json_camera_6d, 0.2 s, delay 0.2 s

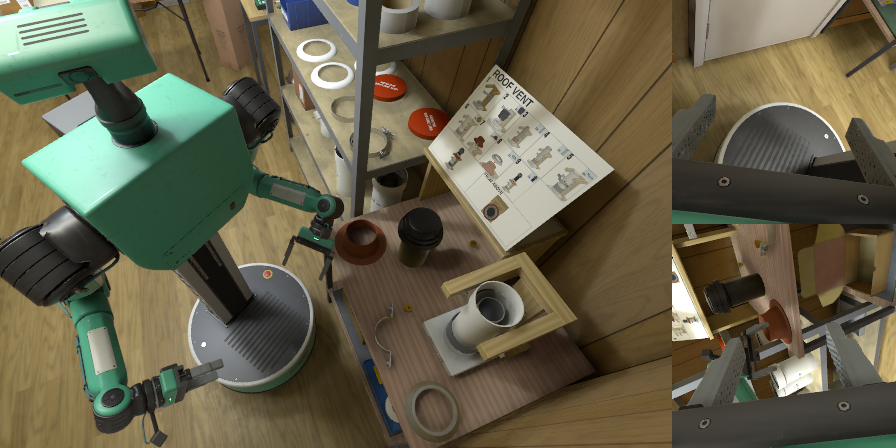R -296 359 836, 79 -12 59, -39 65 65, 68. L -100 138 1054, -39 91 13, -92 -39 -6, 110. Base. Camera 1813, -1 -55 -83
{"right": {"position": [-0.296, 0.359, 0.836], "rotation": [0.468, 0.749, -0.469, -0.387, 0.651, 0.653], "gripper": 0.068}, "left": {"position": [-0.100, 0.138, 1.054], "rotation": [0.003, 0.141, -0.990, -0.920, -0.387, -0.058], "gripper": 0.110}, "base": [0.000, 0.000, 0.000]}

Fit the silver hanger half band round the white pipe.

{"right": {"position": [-0.296, 0.359, 0.836], "rotation": [0.469, 0.749, -0.469, -0.387, 0.651, 0.653], "gripper": 0.068}, "left": {"position": [-0.100, 0.138, 1.054], "rotation": [0.003, 0.141, -0.990, -0.920, -0.387, -0.058], "gripper": 0.110}, "base": [-0.008, -0.004, -0.151]}
